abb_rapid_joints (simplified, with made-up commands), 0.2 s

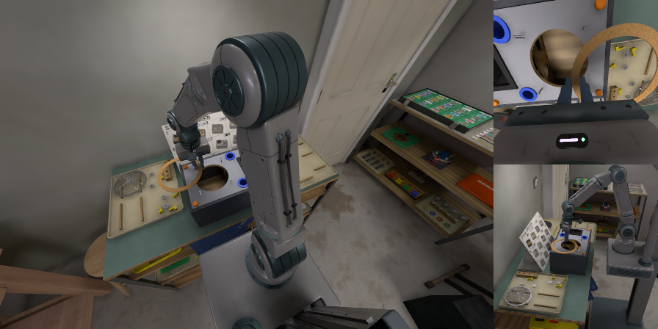R joints -2 14 16 117 -5 49 24, 459 115 1082, 1 0 -100, 5 100 0, 15. Torso joints 592. Base. Camera -7 118 1598, 58 -27 -77, -42 -91 0
MoveAbsJ [-1.7,13.6,16.3,117.4,-5.0,49.4,23.6], v10, fine, tool0;
g_MoveTo 14.6;
Set_torso [591.5];
Set_base [0.0,0.0,0.0];

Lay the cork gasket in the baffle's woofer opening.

MoveAbsJ [3.9,10.3,14.1,121.2,-3.8,48.8,14.8], v300, fine, tool0;
g_MoveTo 12.4;
Set_base [-0.2,0.0,0.0];
